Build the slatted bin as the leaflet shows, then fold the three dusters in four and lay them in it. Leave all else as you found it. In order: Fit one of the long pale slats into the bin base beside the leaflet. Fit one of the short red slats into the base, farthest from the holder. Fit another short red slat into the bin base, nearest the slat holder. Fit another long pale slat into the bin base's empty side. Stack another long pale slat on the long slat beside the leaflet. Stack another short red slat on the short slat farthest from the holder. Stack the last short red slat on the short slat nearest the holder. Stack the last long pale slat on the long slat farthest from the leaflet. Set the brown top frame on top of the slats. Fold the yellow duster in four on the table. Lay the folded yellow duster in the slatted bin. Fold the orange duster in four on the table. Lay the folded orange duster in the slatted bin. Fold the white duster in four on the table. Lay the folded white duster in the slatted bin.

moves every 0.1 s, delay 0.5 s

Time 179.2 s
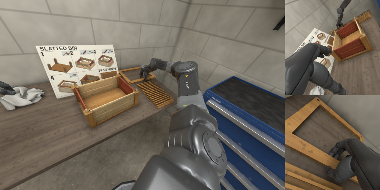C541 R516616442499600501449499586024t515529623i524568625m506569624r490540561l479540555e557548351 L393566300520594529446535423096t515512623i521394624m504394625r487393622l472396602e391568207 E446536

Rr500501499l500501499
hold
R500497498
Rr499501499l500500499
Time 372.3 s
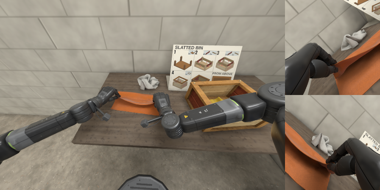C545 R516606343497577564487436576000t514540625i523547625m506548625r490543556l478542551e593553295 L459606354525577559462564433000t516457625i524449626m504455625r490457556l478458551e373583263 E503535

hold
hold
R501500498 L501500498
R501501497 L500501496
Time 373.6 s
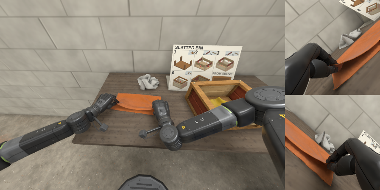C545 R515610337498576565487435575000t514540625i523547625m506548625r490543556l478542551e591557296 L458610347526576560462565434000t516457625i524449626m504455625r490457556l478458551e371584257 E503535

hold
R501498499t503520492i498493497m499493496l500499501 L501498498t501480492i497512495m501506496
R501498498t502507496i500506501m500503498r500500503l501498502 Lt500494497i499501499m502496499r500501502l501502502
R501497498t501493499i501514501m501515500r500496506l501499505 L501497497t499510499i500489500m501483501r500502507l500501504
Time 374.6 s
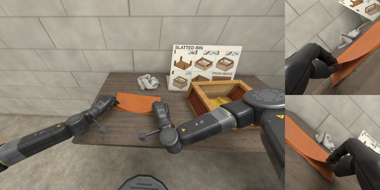C545 R515610335498576565487435575003t515538623i524555626m506557624r490541560l479540554e591558296 L458610345526576560462565435001t517460624i524443626m506445625r490459560l478460554e371584256 E503535

R503497490l500500501 L496498491r500500502l500500502
R506497485 L493497487r500500502
R509495481 L491495483
R510484482l501499501e509490496 L488488483
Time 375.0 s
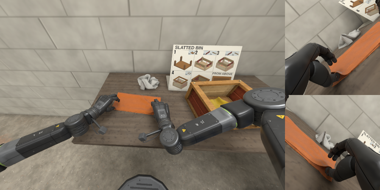C545 R515610335498576565487435575025t515527625i524567625m507567626r490540565l478540557e591558296 L458610345526576560462565435026t515474624i523433625m507432625r490459563l478460557e370583256 E503535

R510472487500499500500t500498500i500502500m500502500e512481493 L486480485t500503500i500497500m500497500
R506464496498496499500t500492500i500508500m500508500e517470489 L485469492499500500500t500506500i500494500m500494500
R503465502495494498500t500487500i500513500m500513500e520468485 L485463499498501501500m500495500
R498474506494492498500t500487500i500513500m500513500e517469486 L487467508495503503500
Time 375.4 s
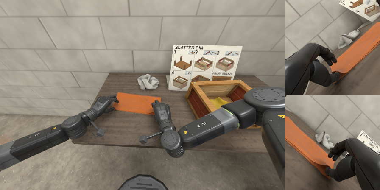C545 R517609330498576565487435575025t515527625i524567625m506567625r490540566l478540559e593558295 L455609341526576560462565435025t515473624i523434625m506433625r490460566l478461559e368580252 E503535

R495485507493490497500 L487475514492504504500
R493492508492489497500 L489480517490505504500
R494492508492490497500 L490481518490505504500
R494492508492490498500 L490481518490506505500
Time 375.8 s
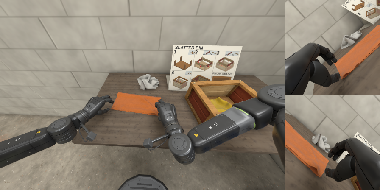C545 R519599327496577564484437576035t515522625i524572625m507572625r490540566l479539560e599548291 L450601337526576560462565434033t515477624i523430625m506429625r490460566l478461560e363568247 E503535

R493492508492489498500 L490481519489506505500
R492491510491487497500 L489479521487507506500
R491489511490486496500 L489478522486508506500
R490489512489485496500e495470492 L490480519488508505500e511496529
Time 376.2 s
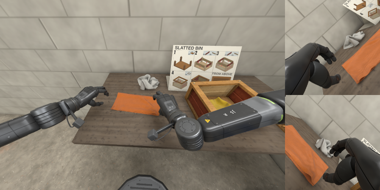C545 R517593330492583555472445579056t515512625i524582625m507582625r490540566l479539560e603539287 L444592342525583550455555430036t515479624i523428625m506428625r490460566l478461560e363562249 E503535

R489489511488484496500 L493485514491506504500
R489489510488484496500 L496492506
R488489510489485497500 L499496501
R489491510491487497500e474467499 L501498499500500500500
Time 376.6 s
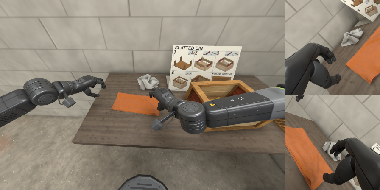C545 R513591333488590543457456579056t515511625i524582625m507582625r490540566l479539560e605532283 L440584350521592534445540427036t515479624i523428625m506428625r490460566l478461560e366561259 E503535

R490494509492487497500e473475502 L501499499
R489497510494487496500e479490507
R486500512496485496500e490514516 L501499499
R484504512497482495500
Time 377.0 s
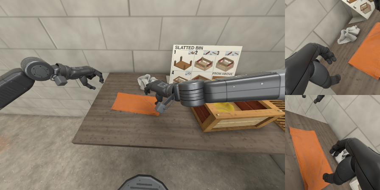C545 R509588336486595527441470575056t515511625i524582625m507582625r490540566l479539560e601522281 L437580354519596522438530427036t515479624i523428625m506428625r490460566l478461560e369560265 E503535

R484506511497481495500
R483506510497481495500
R483505510498481495500
R483505511498481494500
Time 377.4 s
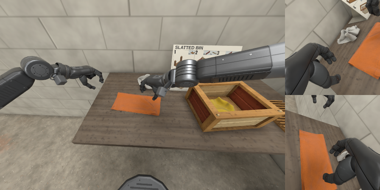C545 R504585341488598513425482564056t515511625i524582625m507582625r490540566l479539560e591513284 L437580354519596522438530427036t515479624i523428625m506428625r490460566l478461560e369560265 E503535

R483506511498481494500
R484505510498483495500
R488504508498486497500
R493502505499491498500
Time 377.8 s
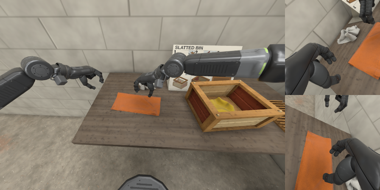C545 R497588346492600506411490544056t515511625i524582625m507582625r490540566l479539560e587528293 L437580354519596522438529427036t515479624i523428625m506428625r490460566l478461560e369560265 E503535

R497500502
hold
hold
hold
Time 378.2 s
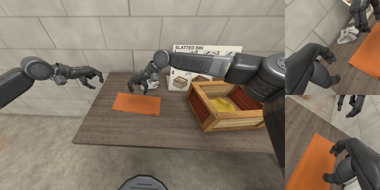C545 R491590350499600501402498521056t515511625i524582625m507582625r490540566l479539560e576537300 L437580354519596522438530427036t515479624i523428625m506428625r490460566l478461560e369560265 E503535

R501505499
R501512499e499504501
R501521499e498507502
R501525500
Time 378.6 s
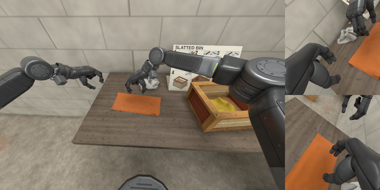C545 R490591351500600500401500515056t515511625i524582625m507582625r490540566l479539560e574538301 L437580354519596522438530427036t515479624i523428625m506428625r490460566l478461560e369560265 E503535

R500528499500501500500
R501528499
R501524499500501500500
R501519500
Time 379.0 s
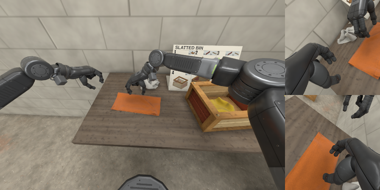C545 R490595352500600500401500515056t515511625i524582625m507582625r490540566l479539560e574539301 L437580354519596522438530427036t515479624i523428625m506428625r490460566l478461560e369560265 E503535

R501514500
R501511499
R501508499
R501506499
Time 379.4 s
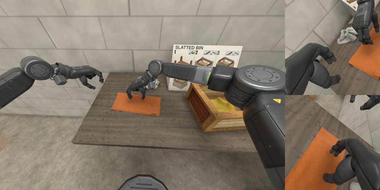C545 R490606351500600500401500516056t515511625i524582625m507582625r490540566l479539560e573545302 L437580354519596522438530427036t515479624i523428625m506428625r490460566l478461560e369560265 E503535

hold
R501500499
hold
hold
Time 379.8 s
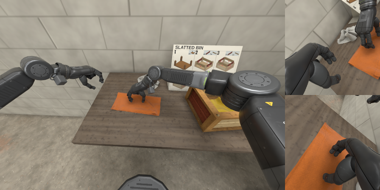C545 R490611352500600500401500517056t515511625i524582625m507582625r490540566l479539560e573548302 L437580354519596522438530427036t515479624i523428625m506428625r490460566l478461560e369560265 E503535

R501499499
R501501499
R501502499
R501503499
R500503499
R500503499
R501503499
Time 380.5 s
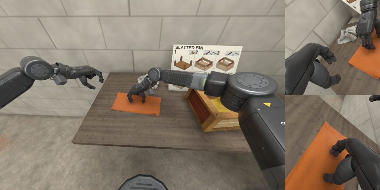C545 R490613352500600500401500517056t515511625i524582625m507582625r490540566l479539560e573549302 L437580354519596522438530427036t515479624i523428625m506428625r490460566l478461560e369560265 E503535

Rt500501499
R501503499
hold
hold
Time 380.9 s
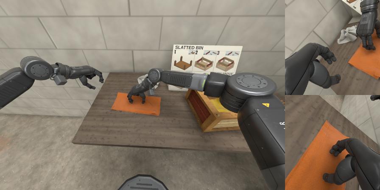C545 R489614352500600500401500517056t515511625i524582625m507582625r490540566l479539560e573550303 L437580354519596522438530427036t515479624i523428625m506428625r490460566l478461560e369560265 E503535

Rt500504500i500497500m500498500
Rt500506500i500495500m500496500
Ri500495500
Rt500505500i500495500m500496500
Rt500505500i500495500m500496500
Ri500495500m500496500
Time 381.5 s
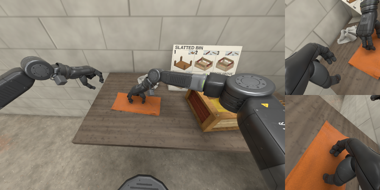C545 R489614352500600500401500517056t515511624i524582625m507581625r490540566l479539560e573550303 L437580354519596522438530427036t515479624i523428625m506428625r490460566l478461560e369560265 E503535

Rt500504500i500495500m500496500
Rt500504500i500495500m500496500
Rt500504500i500495500m500496500
Rt500504500i500495500m500496500
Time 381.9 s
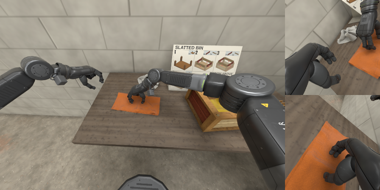C545 R489614352500600500401500517047t515515624i524577625m507577625r490540566l479539560e573550303 L437580354519596522438530427036t515479624i523428625m506428625r490460566l478461560e369560265 E503535

Rt500505500i500495500m500496500
Ri500495500m500496500
Rt501505500i500495500m500496500
Rt501505500i499495500m500496500
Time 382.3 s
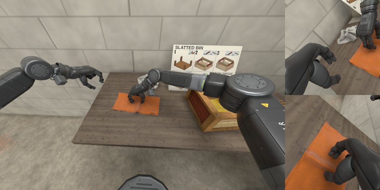C545 R489614352500600500401500517040t515517624i524572625m507572625r490540566l479539560e573550303 L437580354519596522438530427036t515479624i523428625m506428625r490460566l478461560e369560265 E503535

Ri499495500m500496500
Rt500505500i500494500m500496500
Rt500505500i500494500m500496501
Rt500505500i500494500m500496501
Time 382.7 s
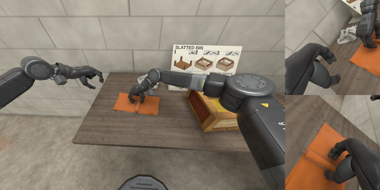C545 R489614352500600500401500517032t515520624i524568625m507567625r490540566l479539560e573550303 L437580354519596522438530427036t515479624i523428625m506428625r490460566l478461560e369560265 E503535

Rt500506500i500494500m500495500
Rt500506500i500493500m500494500
Rt500506500i500492500m500494500
Rt500507500i499498499m500494500
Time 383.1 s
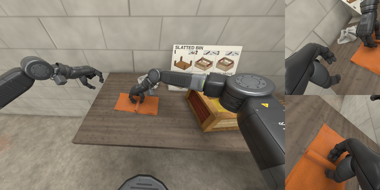C545 R489614352500600500401500517023t515524624i524562626m507562625r490540566l479539560e573550303 L437580354519596522438530427036t515479624i523428625m506428625r490460566l478461560e369560265 E503535

Rt500507499m500494499
R503503498500500499500t500508499m500494499
Rt501503499m500493499
Rt501504499i500498499m499498499
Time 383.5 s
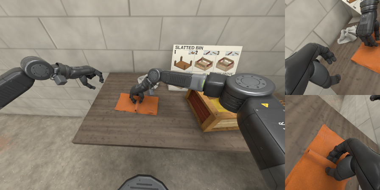C545 R489614352499600500401499517012t515530625i525557627m507556626r490540566l479539560e573550303 L437580354519596522438530427036t515479624i523428625m506428625r490460566l478461560e369560265 E503535

Rt501514496i499493498m499494497r500500499l500500499
Rt502524492i498489496m498491494r500500497l500500497
Rt503529489i498488496m498488493l501500497
R501503499i498489496r500500497
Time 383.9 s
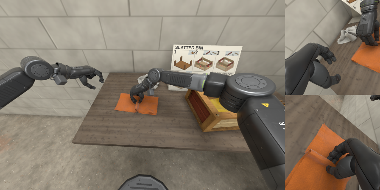C545 R489614352500600501401500517007t515532625i523557626m507551626r490540566l479539560e573550303 L437580354519596522438530427036t515479624i523428625m506428625r490460566l478461560e369560265 E503535

Rr500500497l501501497
hold
Rr500500497l500500498
Rr500501497l500500498
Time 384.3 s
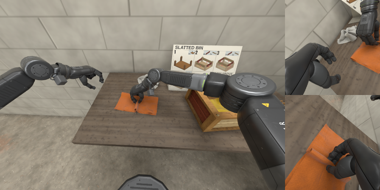C545 R489614352500600501401500517001t514535624i523552624m504550625r490540563l479539557e573550303 L437580354519596522438530427036t515479624i523428625m506428625r490460566l478461560e369560265 E503535

Rl500500498
Rr500501498l500501498
Rr500501498
Rl500501499
R501498499r500501499l500501499
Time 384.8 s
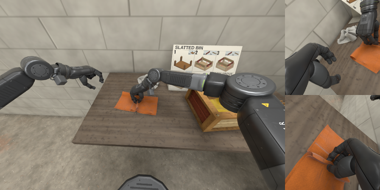C545 R489614352500600501401500517000t514536624i523551625m502549624r490540560l479540554e573550303 L437580354519596522438530427036t515479624i523428625m506428625r490460566l478461560e369560265 E503535

R501497498r499501499
R501493498
R501487498m503490495r500502499
R501481498
R500479498
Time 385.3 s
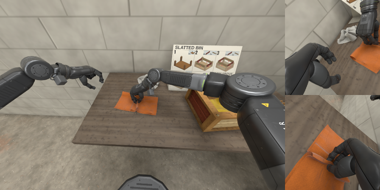C545 R489614352500600501401500517000t514536624i523551625m502549624r490541557l478541552e573550303 L437580354519596522438530427036t515479624i523428625m506428625r490460566l478461560e369560265 E503535

R500480498i497490496
R500480499
R501480499t503523490e499489499
R501480499e498489499
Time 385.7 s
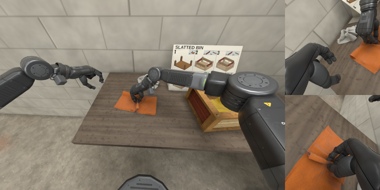C545 R490610352500600500401500517000t515539624i523551625m502547624r490543556l478542551e573548302 L437580354519596522438530427036t515479624i523428625m506428625r490460566l478461560e369560265 E503535

R501480499e498490499
R501479499499500501500m503491495e498491499
R501479499i498489495
R502477499
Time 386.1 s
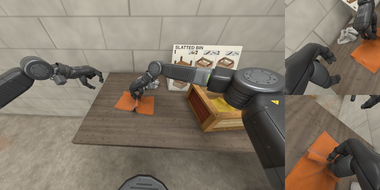C545 R489603352500600500401500517000t515539624i523551625m502547624r490543556l478542551e574544302 L437580354519596522438530427036t515479624i523428625m506428625r490460566l478461560e369560265 E503535

R503475499
R504473498
R503472498
R503473499
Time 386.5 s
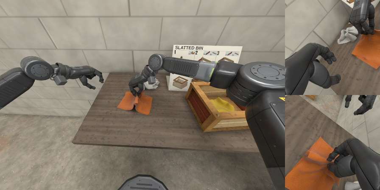C545 R490596352500600500401500517000t515539624i522552625m502547624r490543556l478542551e574541301 L437580354519596522438530427036t515479624i523428625m506428625r490460566l478461560e369560265 E503535

R504473499
R504473499e498485496
R504473498e498485496
R503472498
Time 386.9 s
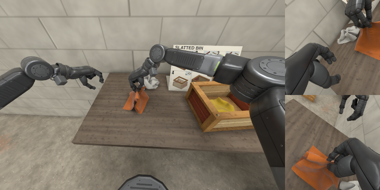C545 R490586351500600500401500517000t515539624i523551625m502547624r490543556l478542551e574536300 L437580354519596522438530427036t515479624i523428625m506428625r490460566l478461560e369560265 E503535

R503475498
R502480499
R502487499
hold
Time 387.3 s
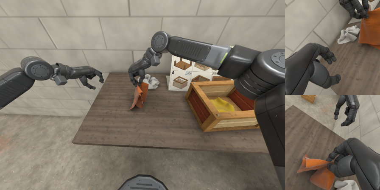C545 R491575351499600500401500517000t515539624i523551625m502547624r490543556l478542551e574530299 L437580354519596522438530427036t515479624i523428625m506428625r490460566l478461560e369560265 E503535

hold
hold
R501499499
hold
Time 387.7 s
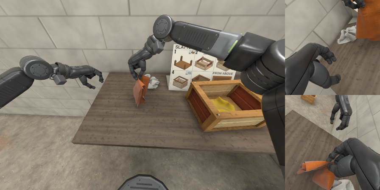C545 R492566351500600500401500517000t515539624i523551625m502547624r490543556l478542551e573527298 L437579354519596522438530427036t515479624i523428625m506428625r490460566l478461560e369560265 E503535

hold
hold
hold
hold
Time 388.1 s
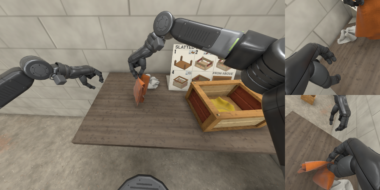C545 R492565351500600499401500517000t515539624i523551625m502547624r490543556l478542551e573527298 L437579354519596522438530427036t515479624i523428625m506428625r490460566l478461560e369560265 E503535

hold
hold
hold
hold
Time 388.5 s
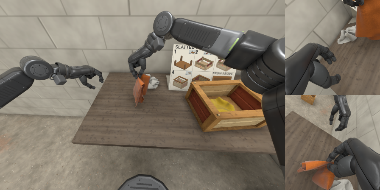C545 R492565351500600499401500517000t515539624i523551625m502547624r490543556l478542551e573527298 L437579354519596522438530427036t515479624i523428625m506428625r490460566l478461560e369560265 E503535

hold
hold
hold
hold
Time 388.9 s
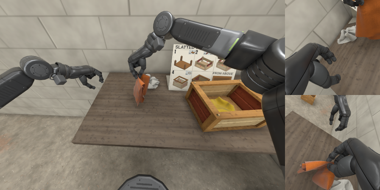C545 R492565351500600499401500517000t515539624i523551625m502547624r490543556l478542551e573527298 L437579354519596522438530427036t515479624i523428625m506428625r490460566l478461560e369560265 E503535

hold
R507499496
R515499492500498500500
R524498488501497500500
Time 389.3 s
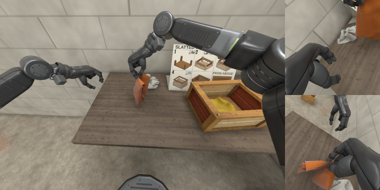C545 R492565351500600499401500517000t515539624i523551625m502547624r490543556l478542551e573527298 L437579354519596522438530427036t515479624i523428625m506428625r490460566l478461560e369560265 E503535

R530498485500496500500e527500491
R533498484500495500500e529501489
R534498483500494500500e528501489
R533499484500495500500
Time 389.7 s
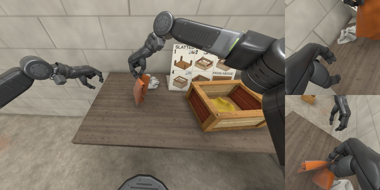C545 R494566350500600499401500517000t515539624i523551625m502547624r490543556l478542551e576527297 L437579354519596522438530427036t515479624i523428625m506428625r490460566l478461560e369560265 E503535

R533498484500495500500
R533498484500495500500
R533498483500495499500
R534499483500495499500e524503486
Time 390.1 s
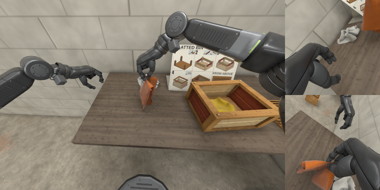C545 R505566345500600500401500511000t515539624i523551625m502547624r490543556l478542551e587528293 L437580354519596522438530427036t515479624i523428625m506428625r490460566l478461560e369560265 E503535

R533498484499495500500e522503485
R534499486499495500500e521504485
R534499489500496500500e520505485
R532500492500497500500
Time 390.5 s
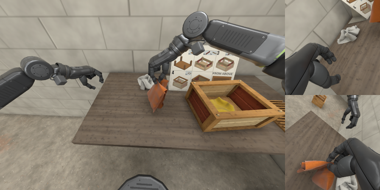C545 R517565339500600501400500504000t515539624i523551625m502547624r490543556l478542551e598530287 L437580354519596522438530427036t515479624i523428625m506428625r490460566l478461560e369560265 E503535

R528500494500498500500
R526501497
R525502498
R525502500
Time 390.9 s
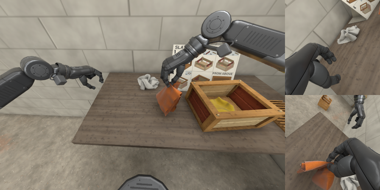C545 R530565333500600500400500497000t515539624i523551625m502547624r490543556l478542551e607531281 L437580354519596522438530427036t515479624i523428625m506428625r490460566l478461560e369560265 E503535

R525502500
R525501501e507501493
R526501501
R525501501
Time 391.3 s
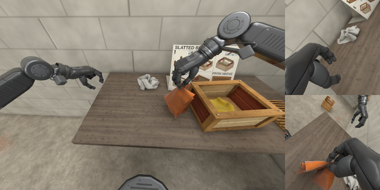C545 R541566332500600501400500495000t515539624i523551625m502547624r490543556l478542551e612534277 L437580354519596522438530427036t515479624i523428625m506428625r490460566l478461560e369560265 E503535

R525501500
R525502500
R525502500
R525502501
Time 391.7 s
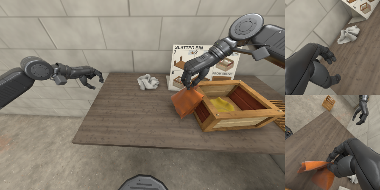C545 R551567332500600500400500495000t515539624i523551625m502547624r490543556l478542551e616535273 L437580354519596522438530427036t515479624i523428625m506428625r490460566l478461560e369560265 E503535

R525502501e504500495
R524503501
R523503500
R522504500
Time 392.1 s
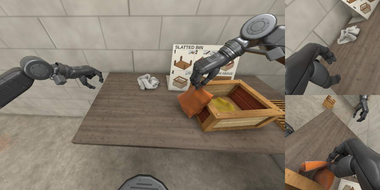C545 R561568333500600500400500495000t515539624i523551625m502547624r490543556l478542551e618537270 L437579354519596522438530427036t515479624i523428625m506428625r490460566l478461560e369560265 E503535

R522504500
R521504501
R521505500
R520505500
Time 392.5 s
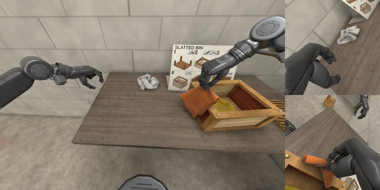C545 R569569333500600500400500495000t515539624i523551625m502547624r490543556l478542551e620538268 L437580354519596522438530427036t515479624i523428625m506428625r490460566l478461560e369560265 E503535

R520505500
R517504500
R512503500
R506501500
